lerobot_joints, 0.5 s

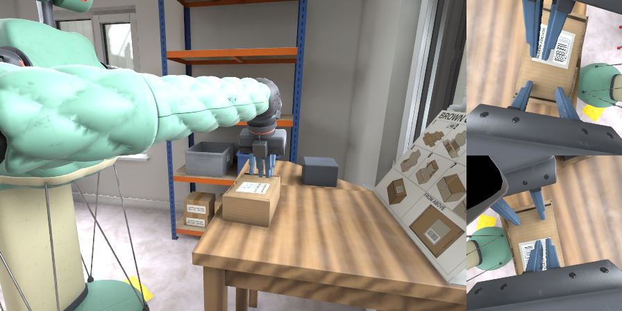R joints 83 38 -85 110 89 -72 -16, 724 -9 903, 3 34 -94, 100 -5 2, 8. L joints 77 43 -80 113 89 -73 -26, 706 58 883, 0 -38 -92, -100 6 -2, 46. Torso joints 593. Base. Camera 803 -663 1110, -24 94 -24, 97 25 1
{"right_j1.pos": 82.9, "right_j2.pos": 37.8, "right_j3.pos": -85.4, "right_j4.pos": 110.3, "right_j5.pos": 88.6, "right_j6.pos": -72.3, "right_j7.pos": -15.7, "right_grip.pos": 7, "left_j1.pos": 76.7, "left_j2.pos": 43.3, "left_j3.pos": -80.4, "left_j4.pos": 113.1, "left_j5.pos": 89.0, "left_j6.pos": -73.0, "left_j7.pos": -25.9, "left_grip.pos": 42, "t1.pos": 593.5, "forward.pos": 0.0, "left.pos": 0.0, "turn_left.pos": 0.0}

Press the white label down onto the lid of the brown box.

{"right_j1.pos": 81.4, "right_j2.pos": 36.9, "right_j3.pos": -86.1, "right_j4.pos": 109.5, "right_j5.pos": 86.7, "right_j6.pos": -71.2, "right_j7.pos": -15.0, "right_grip.pos": 8, "left_j1.pos": 76.0, "left_j2.pos": 43.7, "left_j3.pos": -80.6, "left_j4.pos": 113.2, "left_j5.pos": 88.6, "left_j6.pos": -72.5, "left_j7.pos": -26.7, "left_grip.pos": 42, "t1.pos": 593.3, "forward.pos": 0.0, "left.pos": 0.0, "turn_left.pos": 0.0}
